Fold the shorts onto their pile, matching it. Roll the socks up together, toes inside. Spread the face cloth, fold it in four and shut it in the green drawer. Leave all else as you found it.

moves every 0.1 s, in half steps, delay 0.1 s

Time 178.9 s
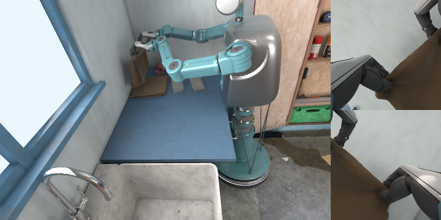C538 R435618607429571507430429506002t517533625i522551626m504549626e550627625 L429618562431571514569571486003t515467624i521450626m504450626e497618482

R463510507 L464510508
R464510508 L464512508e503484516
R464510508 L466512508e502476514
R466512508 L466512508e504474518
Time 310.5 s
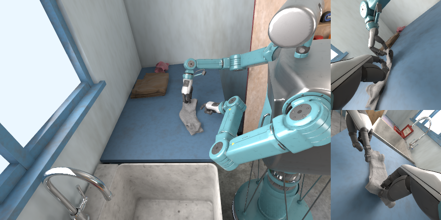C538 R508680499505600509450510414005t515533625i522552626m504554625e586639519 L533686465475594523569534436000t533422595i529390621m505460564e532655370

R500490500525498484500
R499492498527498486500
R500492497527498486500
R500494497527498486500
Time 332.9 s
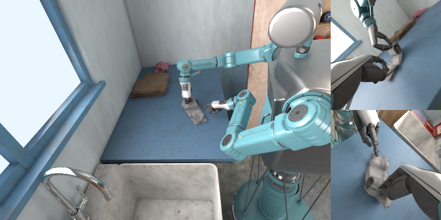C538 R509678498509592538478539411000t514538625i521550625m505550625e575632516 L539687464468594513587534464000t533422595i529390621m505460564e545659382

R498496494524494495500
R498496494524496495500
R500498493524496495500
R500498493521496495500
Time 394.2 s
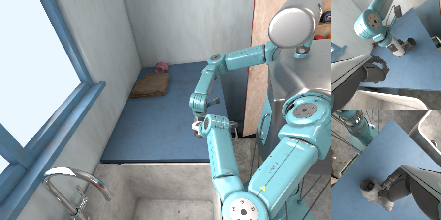C538 R524681450513558580490581443003t516531626i522549625m505549624e550621487 L513662398497600506546507412000t533422595i529390621m505460564e527623300

R499514496500496500500
R500512497500496500500
R500508500
hold
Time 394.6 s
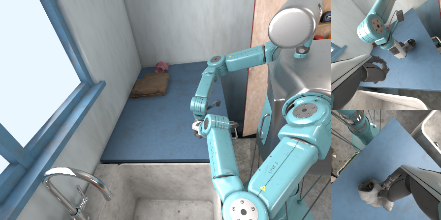C538 R524684449511558581492582443003t516531626i522549625m505549624e550622485 L513662398497600506546507412000t533422595i529390621m505460564e527623300

hold
hold
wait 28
R499500496503500500500 L495496489500502500500
R499500491 L491492477500504500500
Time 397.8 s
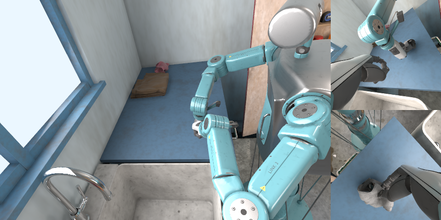C538 R524684449511558581492582443002t516531626i522549625m505549624e550622485 L513662397497600506546507412000t533422595i529390621m505460564e527623300

R498502487 L489490471500504500500
R498502487502500499500 L489492471500504500500
R496502488 L491494477500506500500
R496502488 L492494486
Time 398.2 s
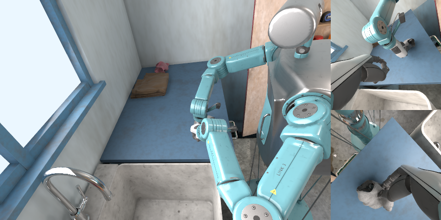C538 R523685447511556582492583444002t516531626i522549625m505549624e549623483 L511660392497600506543507410000t533422595i529390621m505460564e530619295

R496504488503500500500 L495496494500502500500
R497508490504500499500
R499510488504500499500
R497510490
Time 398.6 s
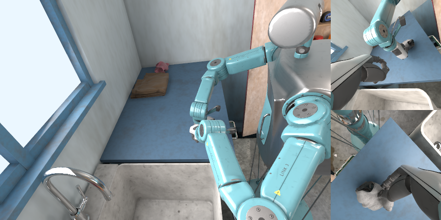C538 R523686444511555583493584446002t516531626i522549625m505549624e548623479 L510659390497600506542507409000t533422595i529390621m505460564e532618293

R499510491503500500500
R500510493
R499508496
hold
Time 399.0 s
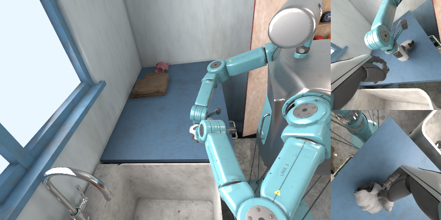C538 R522688442512553584492585447002t516531626i522549625m505549624e548624476 L510659390497600506542507409000t533422595i529390621m505460564e532618293

hold
hold
R500498500497500500500t504540481i497479489m499492496
R501496502493500500500t501518493i499500499m499509501
R501494504491500501500t499489499i500526502m499524502
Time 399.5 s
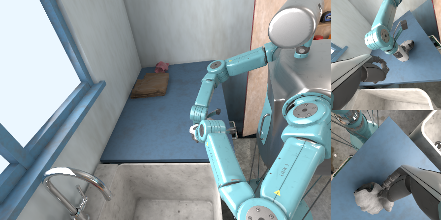C538 R522688442511555583492584446003t516531626i521549625m504549624e548625476 L510659390497600506542507409000t533422595i529390621m505460564e532618293

R500492507491500501500t499476499i500532500m501529501
R499490506491500501500t499470499i499532498m501524499
R500492507491500501500t500481499i500518498m500517499
R501492509491500501500t500494499i500507499m500508500
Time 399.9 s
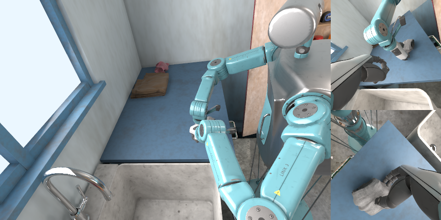C538 R522686443511560579491580440055t515511625i521582625m505579625e549624480 L510659390497600506542507409000t533422595i529390621m505460564e532618293

R501492509491500501500t500501500i501500500
R500492507491500501500i500499500
R500494507490500500500
R502496506490500500500
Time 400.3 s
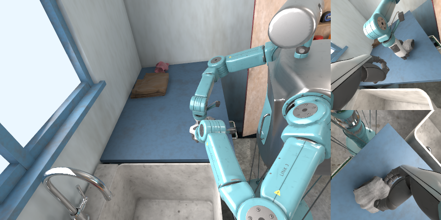C538 R522685445510566575490575435061t515509624i521585625m504584625e550623486 L510659390497600506542507409000t533422595i529390621m505460564e532618293

R502496506491500501500
R502496506491500501500
R500496507491500501500
R500496507491500501500
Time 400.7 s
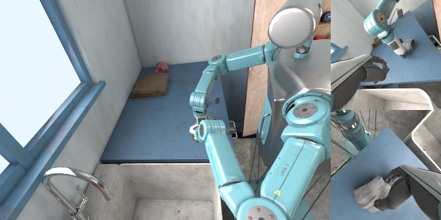C538 R523684446509571570490570430060t515509624i521585625m504584625e552623490 L510659390497600506542507409000t533422595i529390621m505460564e532618293

R500496507491500501500
R501496509490500500500
R500496507493500500500
R501498504496500501500
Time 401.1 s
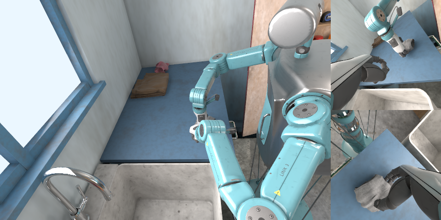C538 R523683448509576565490565425060t515509624i521585625m504584625e554624495 L510659390497600506542507409000t533422595i529390621m505460564e532618293

hold
R500500500
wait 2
R499496491496500501500
R498494484493500500500
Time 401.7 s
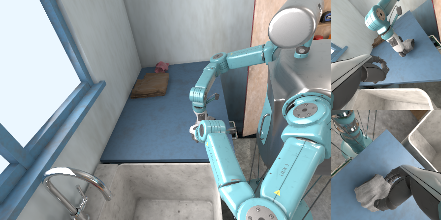C538 R523683448508577564489564424060t515509624i521585625m504584625e555624496 L510659390497600506542507409000t533422595i529390621m505460564e532618293

R498490484491500501500
R499486488488500501500
R500476497482504503500
R501468504476506505500
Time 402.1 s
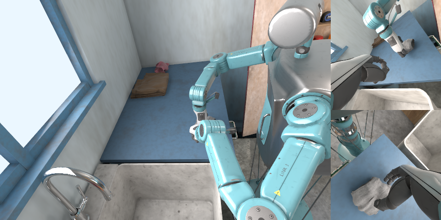C538 R522681444508581558489559420060t515509624i521585625m504584625e555624496 L510659390497600506542507409000t533422595i529390621m505460564e532618293

R503460508474508504500
R504458509471508504500
R502460513472512506500
R502466516475514506500
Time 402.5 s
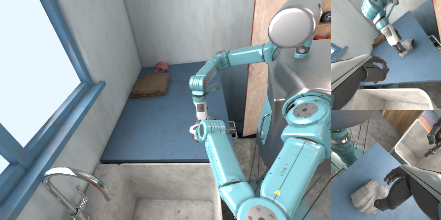C538 R523674445507591541483542411060t515509624i521585625m504584625e561623506 L510659390497600506542507409000t533422595i529390621m505460564e532618293

R503470520476516508500
R500472524476518508500
R500474527479518508500
R500478530479516508500
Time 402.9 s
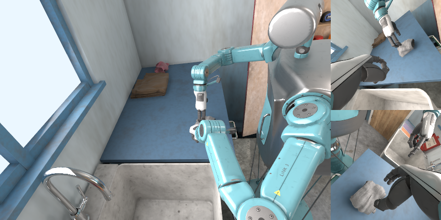C538 R523667449506597523470523408060t515509624i521585625m504584625e570624515 L510659390497600506542507409000t533422595i529390621m505460564e532618293

R499482533480514507500
R499484533482514506500
R499486533482514506500
R498490528484512505500
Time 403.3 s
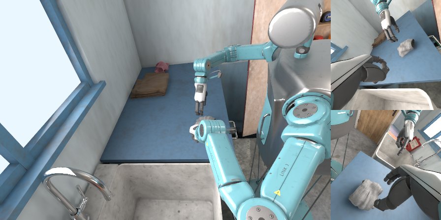C538 R523663455502600508458508409060t515509624i521585625m504584625e580624523 L510659390497600506542507409000t533422595i529390621m505460564e532618293

R500494517
R499498506498502501500
hold
hold
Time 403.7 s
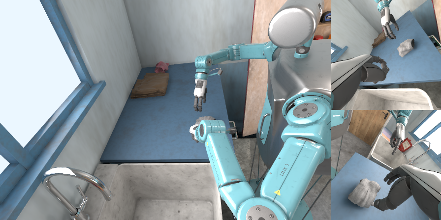C538 R523661459500600500453500412060t515509624i521585625m504584625e585625526 L510659390497600506542507409000t533422595i529390621m505460564e532618293

R501500509500508500500t500498500i500502500m500503500 L499500498
R502498516500518503500t500495500i500505500m500505500 L496500495499498498500
R501498522500524503500 L492498493499496498500
R502498523500524503500 L492498493498494501500
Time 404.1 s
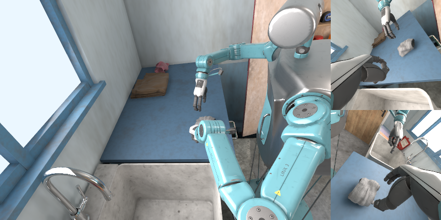C538 R523661460499600500448500415064t515508624i521586625m504587625e588624527 L510659390497600506542507410000t533422595i529390621m505460564e532618293

R500498524500526503500 L492498493498494501500
R502498526500528503500 L492498493499496498500
R502498526499528506500 L491498494499496498500
R503498528501530504500 L491500494500494500500
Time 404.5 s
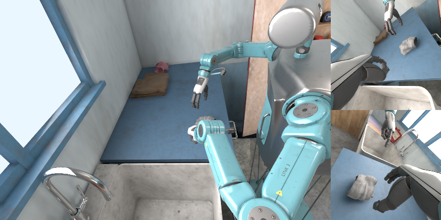C538 R523660465497600500432498427070t515505624i521589625m504589625e593624530 L508659388497600505546506411000t533422595i529390621m505460564e532617293

R503496528500532503500 L492500493500494500500e504492495
R501496529498532504500 L491498491499494498500e502490496
R502498530499532506500 L489498491499494498500
R502498530501532504500 L490498493497494500500
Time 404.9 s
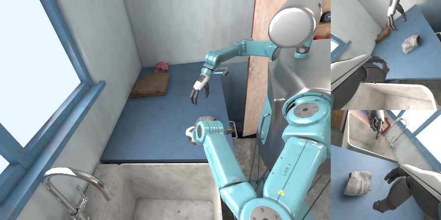C538 R523660471494600500417495444070t515505624i521589625m504589625e600622532 L506658387498600505549505413000t533422595i529390621m505460564e533616292

R501496532501534504500 L491498491498494501500
R501498532501536504500 L490498490500494500500
R504498532500536503500 L489498491499494498500
R504496532498534504500 L490498493499492498500
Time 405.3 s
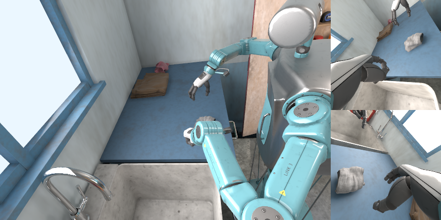C538 R524659478491600502406492467070t515505624i521589625m504589625e605622534 L504658385498600504553504416000t533422595i529390621m505460564e533615291

R502498533501534504500 L490498493500492500500
R501496532501536504500 L491498491500494500500
R501496532501536504500 L489498491497494500500
R501498532501536504500 L489498491497494500500
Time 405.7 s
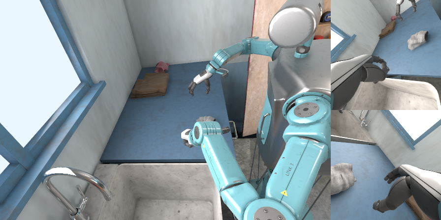C538 R524658486489599505401489493070t515505624i521589625m504589625e607622534 L502658383498600503558503418000t533422595i529390621m505460564e534615291

R502498533501536504500 L489498491499494498500
R502496530499534506500 L489498491500494500500
R502496530498534504500e497498500 L491498491500494500500
R502498530500534503500e492498499 L491498491499492498500
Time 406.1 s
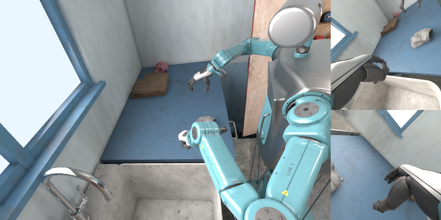C538 R524658493487599508403485520070t515505624i521589625m504589625e608623534 L499657381499600502561502421000t533422595i529390621m505460564e534614291

R500498530501532504500 L490498493
R500498527501532504500 L490498493500494500500
R501498529500532503500 L491498491498494501500
R500498527500530503500 L491500491497494500500
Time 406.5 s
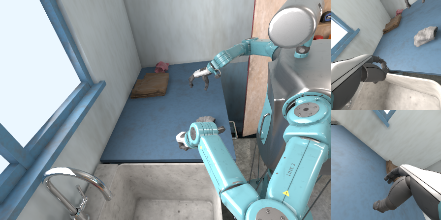C538 R524657499486598510411483543070t515505624i521589625m504589625e606623534 L497657379499600501565502424000t533422595i529390621m505460564e534614290

R502498526501528504500 L491498494499494498500
R502498526501528504500 L491498494500494500500
R500498524500528503500 L492498493500496500500
R501498522501526502500 L492498493499496498500
